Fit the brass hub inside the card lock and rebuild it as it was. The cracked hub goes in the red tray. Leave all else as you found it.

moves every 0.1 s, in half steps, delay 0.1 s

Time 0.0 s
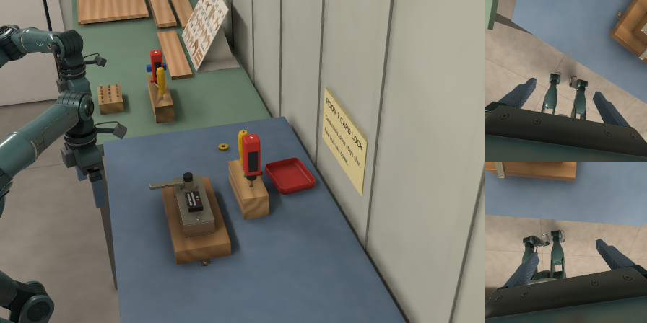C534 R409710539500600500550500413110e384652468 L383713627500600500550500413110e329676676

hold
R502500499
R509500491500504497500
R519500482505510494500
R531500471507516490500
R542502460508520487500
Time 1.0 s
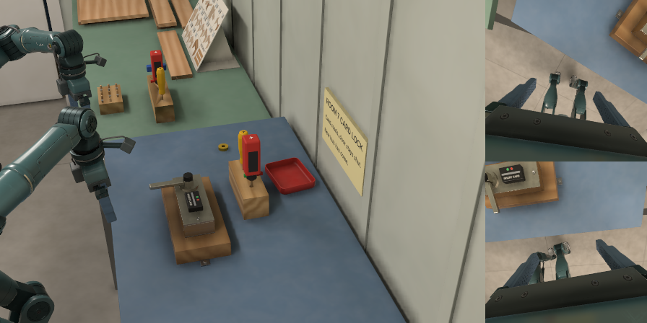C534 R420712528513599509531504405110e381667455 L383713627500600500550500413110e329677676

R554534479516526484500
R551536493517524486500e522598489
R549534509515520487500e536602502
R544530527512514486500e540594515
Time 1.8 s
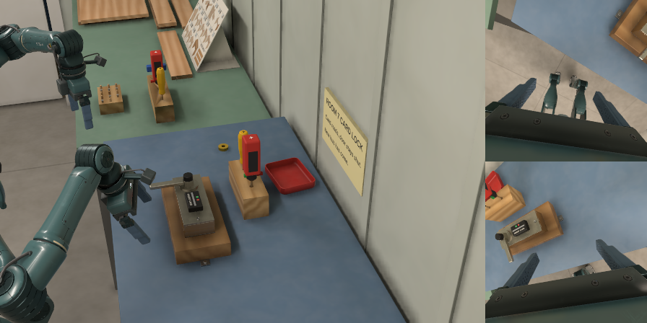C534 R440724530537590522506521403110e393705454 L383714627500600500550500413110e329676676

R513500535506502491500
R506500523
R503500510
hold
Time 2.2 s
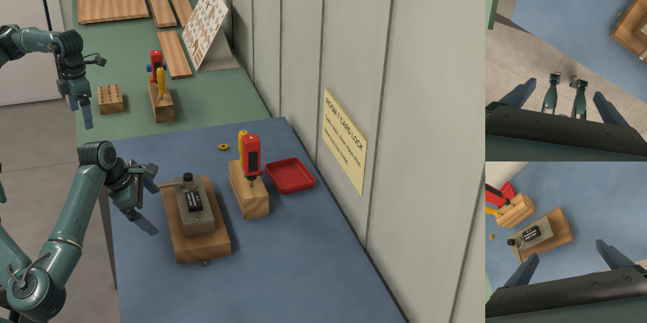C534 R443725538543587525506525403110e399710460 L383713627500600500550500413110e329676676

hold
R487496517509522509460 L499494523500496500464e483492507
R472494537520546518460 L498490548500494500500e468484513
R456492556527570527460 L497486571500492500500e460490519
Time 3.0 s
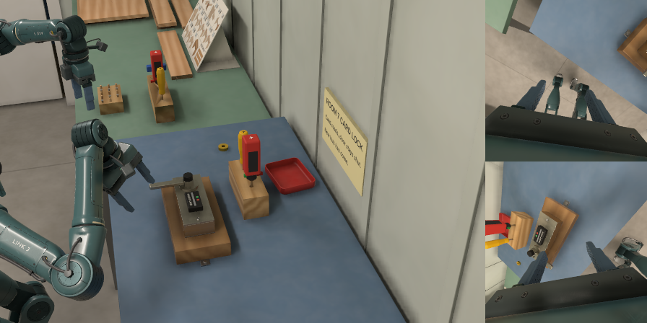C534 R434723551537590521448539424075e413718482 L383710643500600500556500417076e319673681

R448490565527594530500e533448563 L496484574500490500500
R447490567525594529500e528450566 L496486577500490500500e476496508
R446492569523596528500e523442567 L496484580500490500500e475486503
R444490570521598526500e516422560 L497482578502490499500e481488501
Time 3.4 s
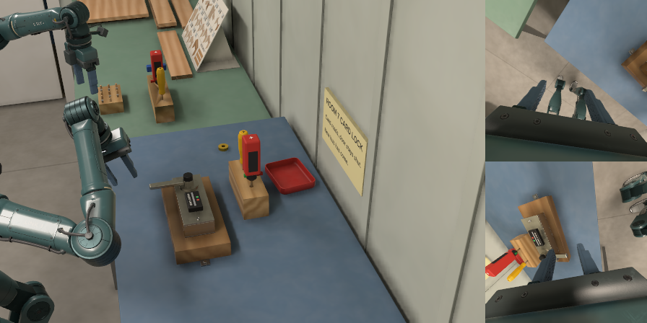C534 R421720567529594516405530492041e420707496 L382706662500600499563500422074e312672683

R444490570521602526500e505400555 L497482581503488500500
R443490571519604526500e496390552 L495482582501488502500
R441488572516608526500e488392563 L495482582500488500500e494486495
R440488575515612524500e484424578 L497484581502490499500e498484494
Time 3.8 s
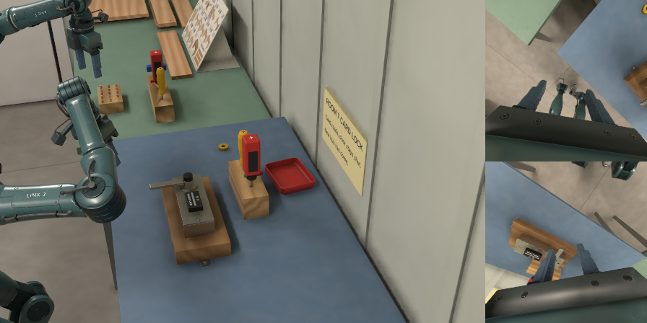C534 R409718582521597511423509563041e422687509 L381702679500600500569500428074e310670683

R440488578512612523500e484452588 L497484568502492499500
R440490578510614520500e482468592 L498490548500494500500
R440488575506612518500 L499496526
R439486576504612516500
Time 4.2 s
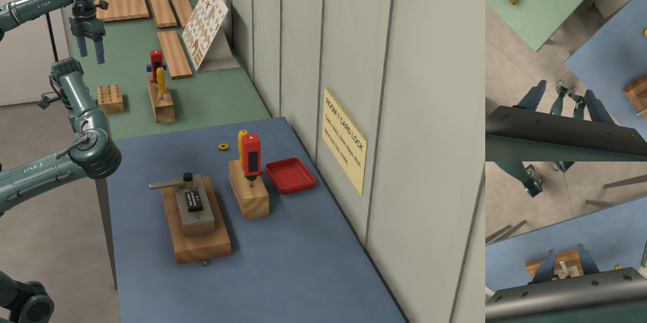C534 R396716599511599506494495600041e418675527 L380699694500600500574500433074e310668682

R442488574502610516500
R446490569501604514500e456462569
R455492554498582511500e456458549
R470494537499558506500
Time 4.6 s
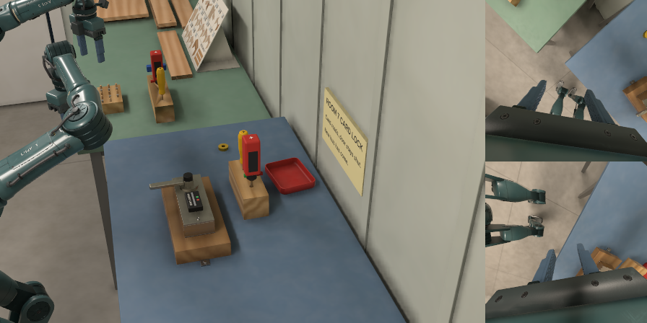C534 R385713613504600502561497579041e410668545 L380699695500600500574500433074e310668682

R486496518500530503500
hold
R501500502
hold
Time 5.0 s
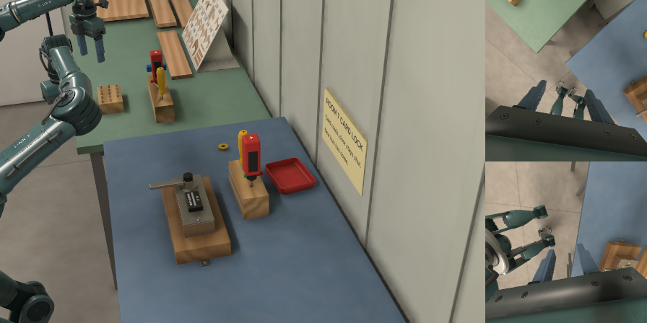C534 R379712620500600500585500553041e405664549 L380699695500600500574500433074e310668682

R500500500
R500502500 L500502500
R500512500e502512499 L500512500e500510500
R500528500e502526499 L500526500e500526500
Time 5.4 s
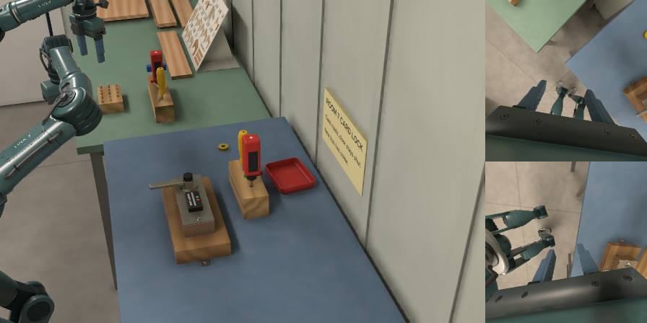C534 R379712620500600500585500553041e405664549 L380699695500600500574500433074e310668682

R502536499e500536497 L500536500e502536499
R502532499e499534498 L500532500e502534499
R500518500e499522498 L500520500e502522499
hold
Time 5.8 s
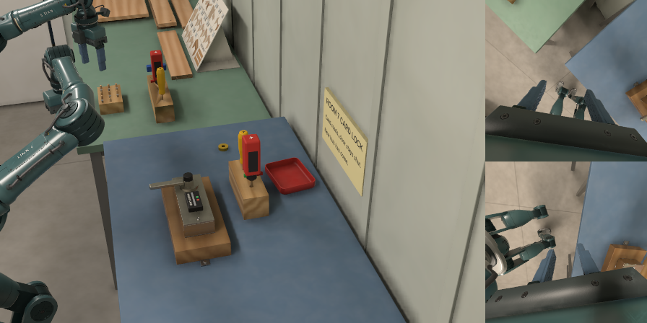C534 R380720620500600500585500553041e406671549 L380706695500600500574500433074e310675682

hold
hold
R500502500
L500500500
B503501496
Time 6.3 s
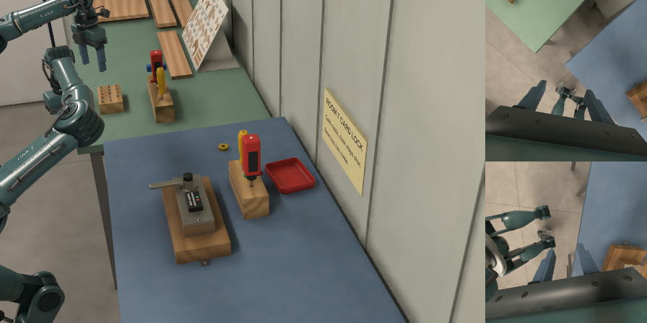C534 R379720620500600500585500553041e405671549 L380706695500600500574500433074e310676682

B510502486
B520504472
B530506459
B539507447
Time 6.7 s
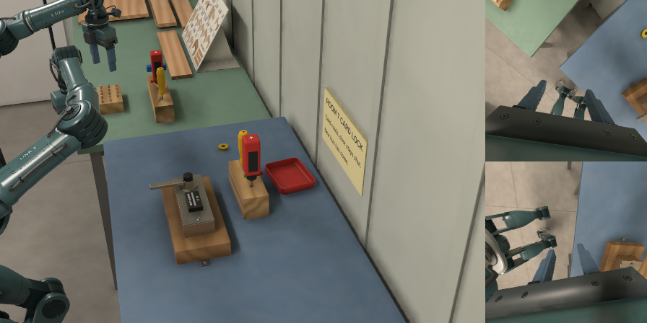C534 R387720619500600500588500548041e408671548 L392706694500600500570500429074e318676684

B546508438
B551508431
B555509427
B556509425
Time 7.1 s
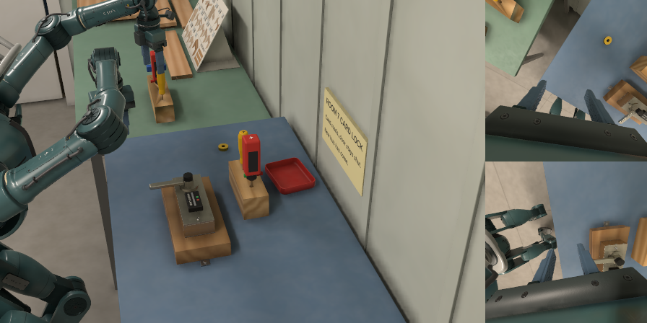C534 R413720615500600500595500531041e420671542 L432706688500600500555500417074e355676692

B554509426
B551508430
B546507437
B539506446
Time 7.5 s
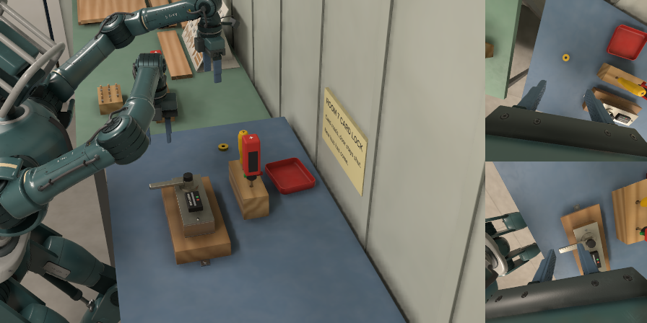C534 R438720606500600500599500512041e432671532 L471706674500600500538500408074e402676692

B531505458
B522504470
B511503484
hold
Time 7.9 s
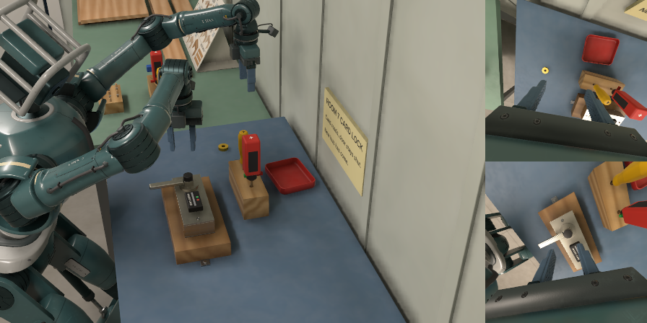C534 R456720596500600500600500498041e438672524 L498706659500600500525500403074e431676686

hold
hold
hold
hold
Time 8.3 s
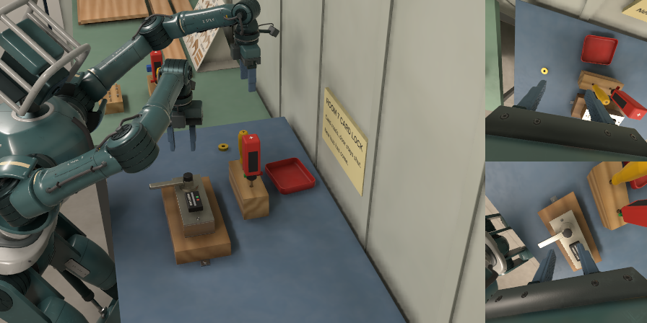C534 R455720596500600500600500498041e438671523 L497706659500600500525500403074e432676686

hold
R500510503500516500496e465442510
R501518504500534500500e428390530
R502520506500546500500e406380555
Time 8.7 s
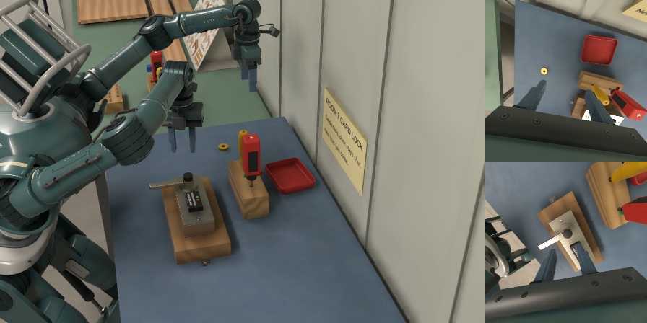C534 R456721597500600500600500490037e436667524 L498706659500600500525500403074e432676686

R505522506500550500500e408406574
R508526504500546500500e424438572
R507530503502536499500e446466561
R504544499502522499500e472488547
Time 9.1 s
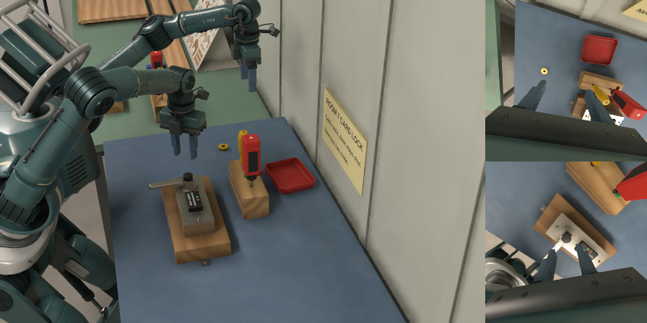C534 R457726598500600500591500458037e418647538 L498706659500600500525500403074e432676686

R502560499500512500500e495504533
R500562500e508512524
R500554500
R500540500
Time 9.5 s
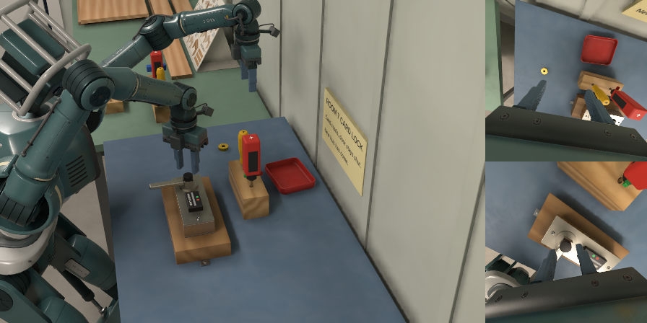C534 R457737598500600500587500451037e415647546 L498706659500600500525500403074e432676686

R499530498500500500462
hold
R500504500
hold
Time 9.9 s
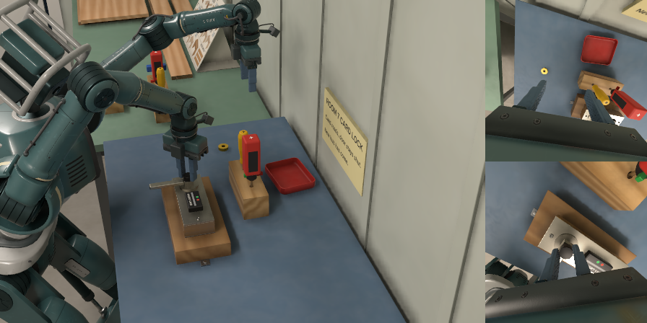C534 R457743598500600500587500451025e417649548 L498706659500600500525500403074e432676686

hold
hold
R502500499499474498500
R502500499499444498500
R502500499500416500500
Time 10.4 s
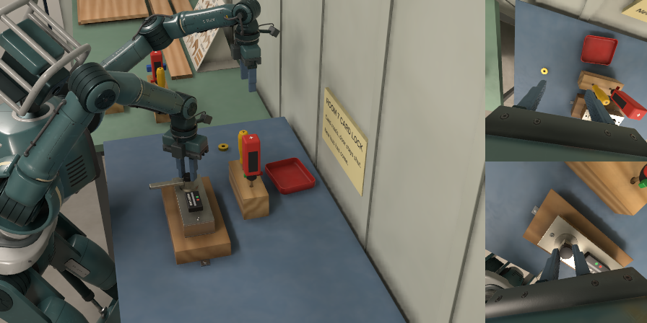C534 R457743598500600500590500457024e417649547 L498706659500600500525500403074e432676686

R502500499500396500500
R502500499500388500500
R502500499500386500500
R500500500502384499500
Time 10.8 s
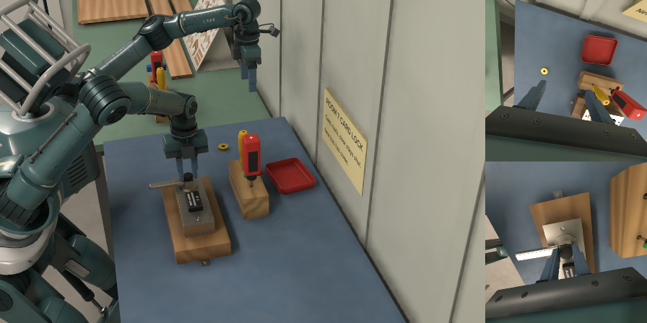C534 R457743598500600500597500526024e424653540 L498706659500600500525500403074e432676686

R500500500500382500500
R500500500500384500500
R500500500500384500500e525528477
R500500500500384500500
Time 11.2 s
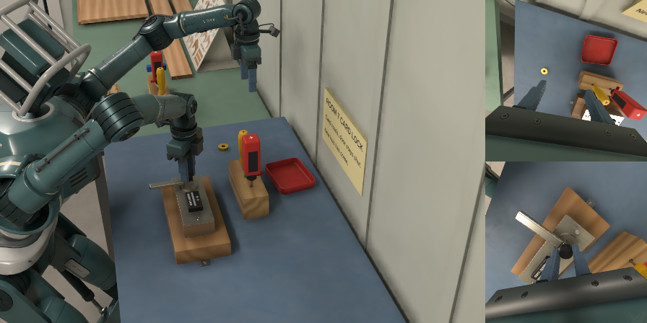C534 R457743598501600500533500594024e430659534 L498706659500600500525500403074e432676686

R500500500500382500500
R500498500500382500500
R500498500500384500500e518530484
R500498500500384500500
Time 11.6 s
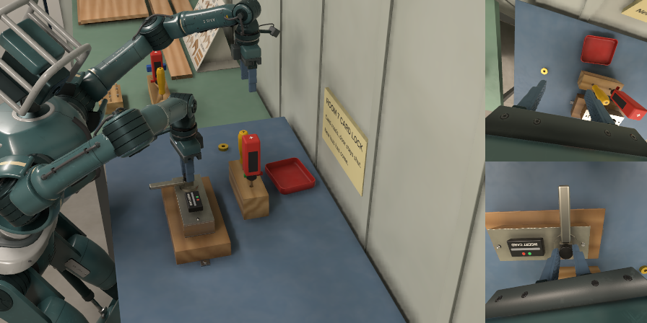C534 R457743598501600500449500586024e436666529 L498706659500600500525500403074e432676686

R500498500500384500500
R500498500500382500500e516528491
R500498500500382500500
R500498500500384500500
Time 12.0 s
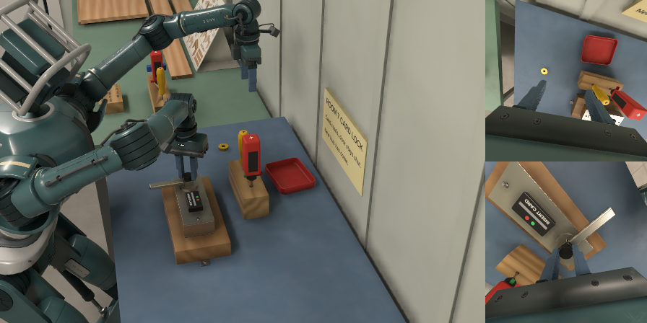C534 R457743598501600500402501517024e439672526 L498706659500600500525500403074e432676686

R500498500500384500500
R500498500500384500500e509522499
R502498499500382500500
R502498499500382500500
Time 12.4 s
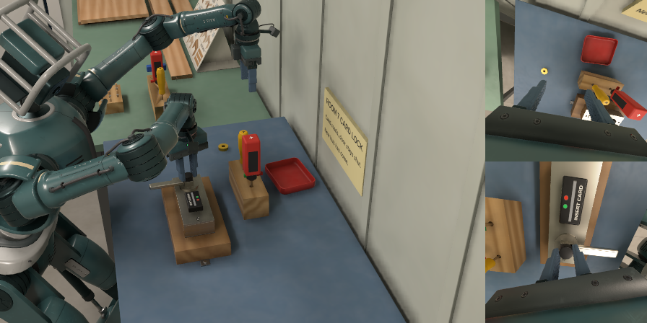C534 R456743598500600500422501437024e442678525 L498706659500600500525500403074e432676686

R503498500500382500500
R501498502499384498500e506516501
R501498502499384498500
R501498502500382500500
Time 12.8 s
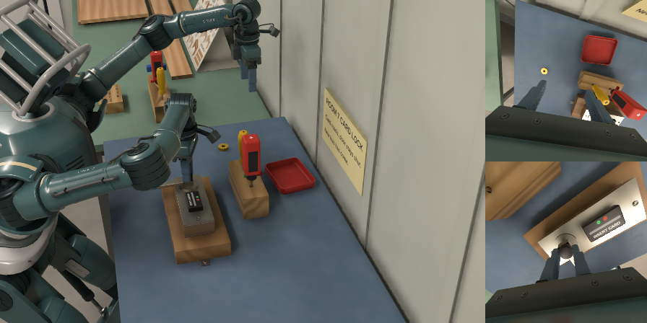C534 R456743598500600500487500401024e444683524 L498706659500600500525500403074e432676686

R501498502500382500500
R501498502500388500500e503510500
R501498502499394498500
R501498502499414498500
